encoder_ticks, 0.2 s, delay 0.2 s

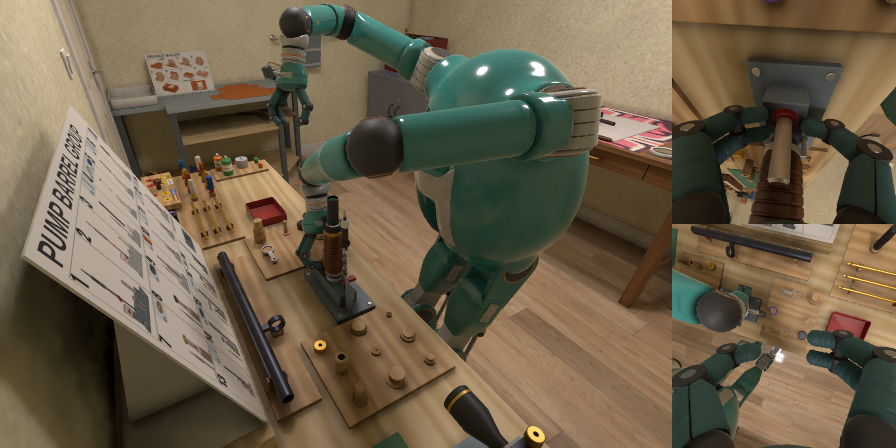R joints 110 77 -81 112 -68 71 -66, 454 -159 339, 18 30 -94, 57 -81 -15, 45, tips 0 -32 130, 12 30 130, -12 31 130. L joints 99 23 -102 86 -89 82 -81, 413 53 49, -3 36 -93, -97 -25 -6, 32, tips 0 26 130, 12 -23 131, -12 -23 131. Torso joints 475. Base. Camera 542 733 617, -19 -82 -54, -97 23 -1
3302,2924,1131,3320,1269,2851,1302,45,0,-32,130,12,30,130,-12,31,130,3170,2305,885,3030,1033,2977,1121,32,0,26,130,12,-23,131,-12,-23,131,475,0,0,2048

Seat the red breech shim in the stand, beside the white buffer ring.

3303,2925,1132,3322,1269,2851,1302,46,0,-32,129,12,31,130,-12,31,131,3170,2305,885,3030,1033,2977,1122,121,0,73,146,12,-70,148,-12,-70,148,475,0,0,2048
